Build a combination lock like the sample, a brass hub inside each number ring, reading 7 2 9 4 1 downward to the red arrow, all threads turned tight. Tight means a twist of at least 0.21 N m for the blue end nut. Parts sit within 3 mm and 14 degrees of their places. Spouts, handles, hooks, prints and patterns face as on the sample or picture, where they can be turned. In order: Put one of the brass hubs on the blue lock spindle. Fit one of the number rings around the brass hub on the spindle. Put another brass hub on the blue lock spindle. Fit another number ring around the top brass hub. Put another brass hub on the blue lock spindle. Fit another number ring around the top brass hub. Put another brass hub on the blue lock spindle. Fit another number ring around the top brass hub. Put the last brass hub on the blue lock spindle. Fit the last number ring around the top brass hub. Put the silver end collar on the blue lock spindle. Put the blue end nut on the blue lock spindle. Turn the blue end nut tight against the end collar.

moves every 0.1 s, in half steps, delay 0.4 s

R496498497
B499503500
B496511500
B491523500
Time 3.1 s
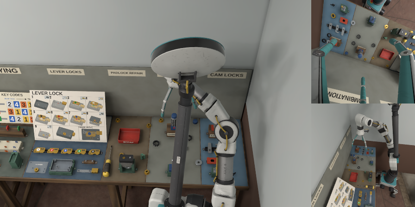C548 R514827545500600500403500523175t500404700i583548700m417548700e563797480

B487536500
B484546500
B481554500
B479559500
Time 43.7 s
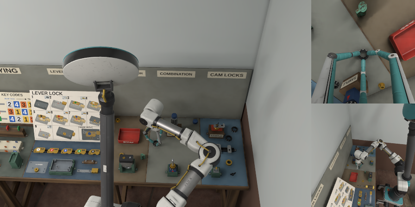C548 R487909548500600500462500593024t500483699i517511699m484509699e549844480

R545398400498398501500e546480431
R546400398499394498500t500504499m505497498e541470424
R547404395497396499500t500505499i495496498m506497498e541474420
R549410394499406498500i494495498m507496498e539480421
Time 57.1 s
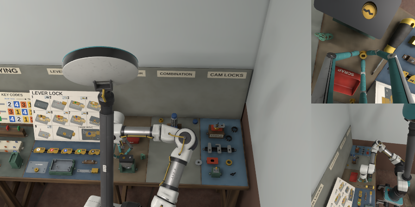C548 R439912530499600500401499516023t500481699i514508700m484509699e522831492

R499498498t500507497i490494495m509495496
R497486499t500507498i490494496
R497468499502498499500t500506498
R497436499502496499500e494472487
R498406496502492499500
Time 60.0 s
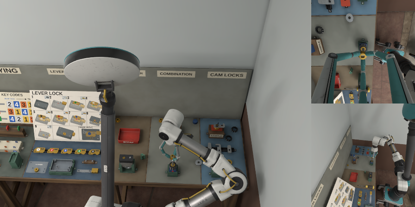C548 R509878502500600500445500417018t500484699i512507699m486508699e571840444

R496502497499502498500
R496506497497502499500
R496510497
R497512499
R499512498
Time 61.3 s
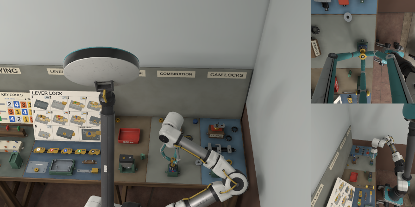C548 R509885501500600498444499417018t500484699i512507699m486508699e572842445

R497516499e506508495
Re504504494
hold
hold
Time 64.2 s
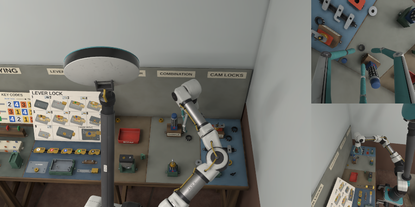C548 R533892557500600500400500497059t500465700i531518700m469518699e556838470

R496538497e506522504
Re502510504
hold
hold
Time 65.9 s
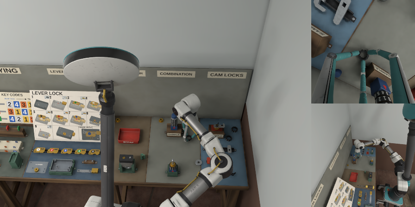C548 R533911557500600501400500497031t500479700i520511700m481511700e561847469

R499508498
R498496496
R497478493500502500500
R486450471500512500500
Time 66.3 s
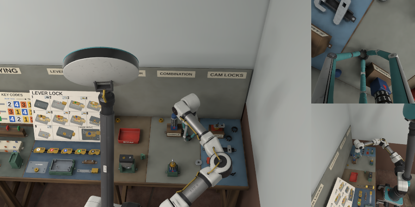C548 R533911557500600500400500497024t500483698i517510698m483509698e560847469

R476420445502528499500
R461406415502552499500e518454449
R451408395500576500500e521454439
R448418383498592501500e521454434
R444422376498602501500e522458427
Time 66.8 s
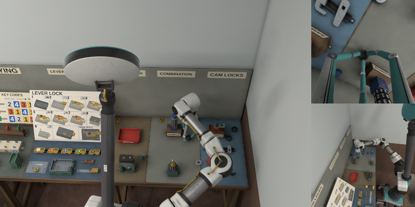C548 R532906554500600500400500502024t500483698i516510698m483509698e561845467

R442426372498606501500e519456424
R442434371498606501500e516458423
R443438370498596501500
R443440370498582501500
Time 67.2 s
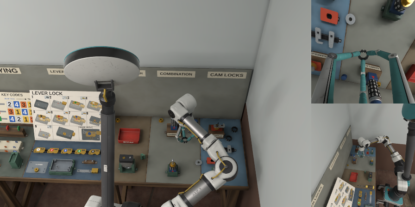C548 R524892537500600501411500545024t500483698i516510698m483509698e565837456

R445450378498558501500
R450462393498534501500
R463478420e513506472
R476492447e514518487
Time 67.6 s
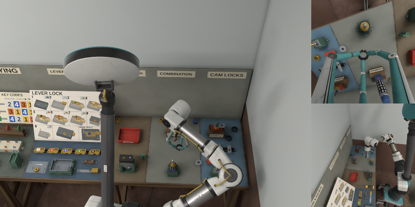C548 R516882517500600501446500584024t500483698i516510698m483509698e567831444

R486500471t500503499i495496499m506496498
Rt500501500m511493497
Ri500499500
Rm516490496
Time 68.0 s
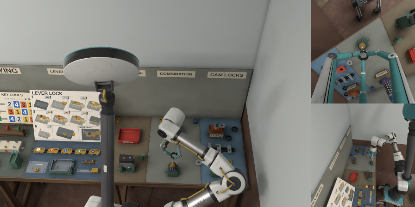C548 R509878503500600501459499591022t500488697i510507697m477514700e568829438

hold
hold
Rt500497500i502501500m514491496
Rt500488502i510506502m506495498
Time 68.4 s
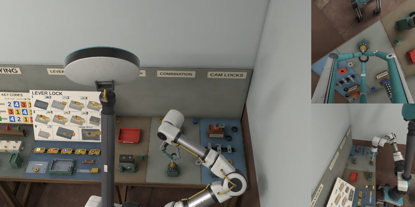C548 R509878502500600501459499591023t500488697i510506697m474516701e569830438

Rt500479502i519511503m497500498
R496500497t500479501i519511502m495502498
Rm496502499
Rt500495500m497501499
hold
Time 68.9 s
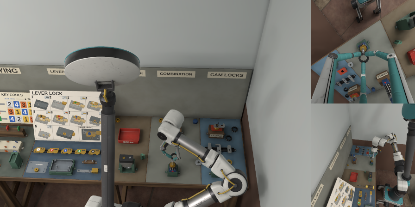C548 R509878502500600500459500591035t500480699i517509698m472517701e569830438

R497498499m501500500
hold
hold
R498498501m501499500
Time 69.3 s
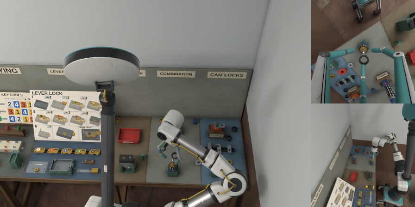C548 R509878502500600500459500591063t500463699i532518699m466519699e569831438

hold
hold
hold
hold
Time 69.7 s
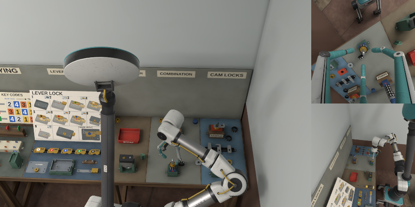C548 R509878502500600500459500591063t500462699i532518699m467519699e569831438

R498496501
hold
hold
R499498498
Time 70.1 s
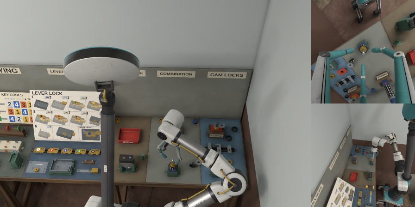C548 R509878502500600500459500591062t500462699i532518699m468519699e569831438

hold
hold
hold
hold
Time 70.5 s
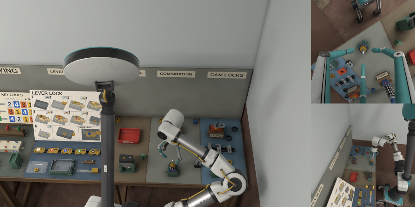C548 R509878502500600500459500591062t500462699i532518699m468519699e569831438

hold
hold
hold
hold
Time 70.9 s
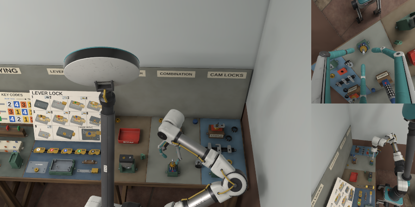C548 R509878502500600500459500591062t500462699i532518699m468519699e569831438

R502484499
R513472500t500505499i494497499m506497499
R548468503498494501500t500501500i499500500m501500500
R583476506494488501500
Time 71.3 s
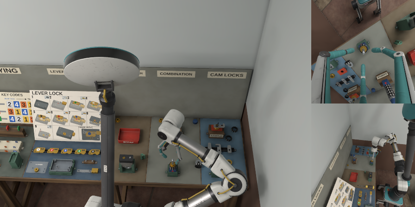C548 R509878502500600500459500591062t500462699i532518699m468519699e569831438

R613504509486478503500e527546482
R628532511480468505500e527552487
R624564513477462507500
R611586513475458508500
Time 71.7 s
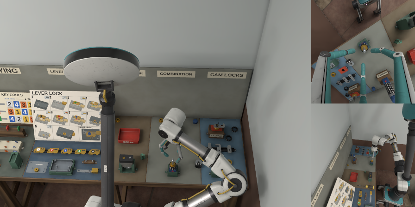C548 R513875502500600500457500590057t500465699i530517699m470517699e570832437

R585600510476456510500
R557600508476458510500
R530584503480464510500e505532520
R514560502486474507500e501516515
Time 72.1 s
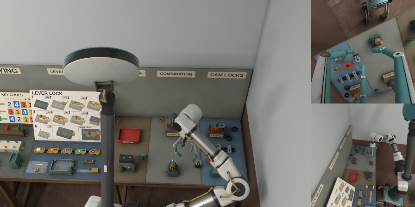C548 R534882504496599487440508580060t500464699i531518699m469518699e574841435

R503534501493484503500e498502510
R499516498e499500503
Re500502504
hold
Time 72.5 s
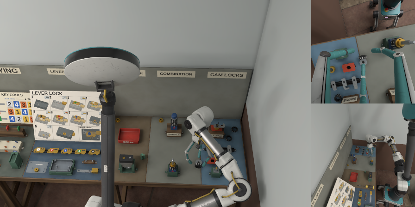C548 R542895504495597475426513566060t500464699i531518699m469518699e575846438

hold
hold
R497504499
R496510500500498500500
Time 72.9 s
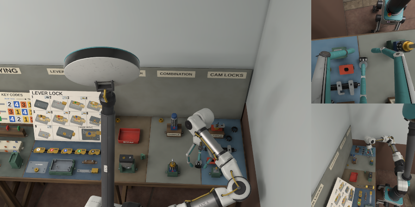C548 R542899504495596473423513562060t500464699i531518699m469518699e575846438

R496518500
R496522497
R496520497
R497516495
R497508493
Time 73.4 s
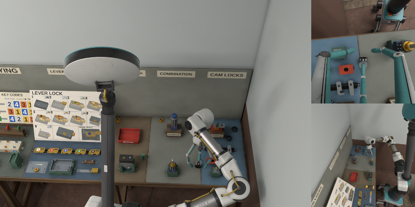C548 R542900504495596473422513562060t500464699i531518699m469518699e575847438

R497504488
R494498483
R494496478
R493494477
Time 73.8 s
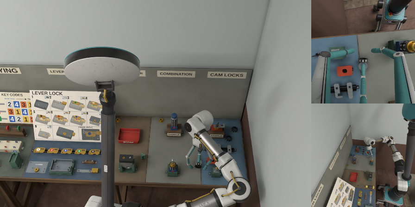C548 R542903504495596473422514561060t500464699i531518699m469518699e576848438

R494492478
R495488480
R495484485
hold
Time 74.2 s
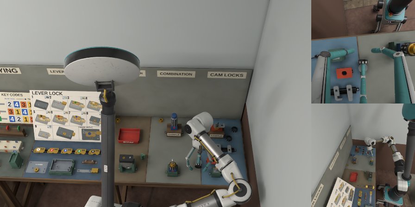C548 R541904501495596473422514561060t500464699i531518699m469518699e577849436

R497490495
hold
hold
hold
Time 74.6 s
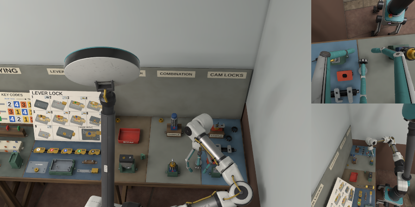C548 R541902499495596473422513561060t500464699i531518699m469518699e577849434

R497494504
R499492507502498499500
R499498512505488502500
R499508512511474504500
R500518509519454506500
